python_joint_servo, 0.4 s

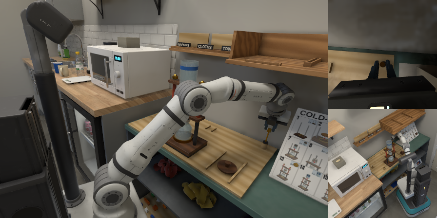R joints 10 37 61 20 60 -43, 788 -68 128, 43 22 -87, 44 -90 -1, 20. Torso joints 247. Base. Camera -2 -472 520, 43 81 -40, 89 -46 4
arm.servo_j([0.183, 0.644, 1.058, 0.345, 1.048, -0.749])
arm.gripper.move(0.020)
torso.move(0.247)
base.move(0.000, 0.000, 0.000)

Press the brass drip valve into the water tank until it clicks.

arm.servo_j([0.182, 0.644, 1.044, 0.342, 1.062, -0.743])
arm.gripper.move(0.000)
